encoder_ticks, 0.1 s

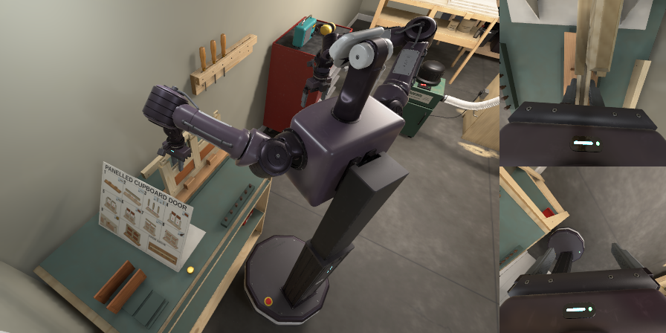R joints -32 132 34 117 -67 28 147, 429 -277 330, 0 0 -100, 0 -100 0, 110. L joints -54 136 20 96 -52 17 72, 464 403 178, -6 12 -99, 86 50 1, 21. Torso joints 856. Base. Camera -296 529 1050, 54 -35 -76, -50 -87 5
1684,3553,2430,3384,1287,2361,3719,110,1431,3591,2271,3146,1455,2247,2872,21,856,0,0,2048

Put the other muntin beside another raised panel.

1683,3555,2431,3382,1287,2362,3719,110,1426,3591,2270,3145,1459,2245,2872,36,856,0,0,2048
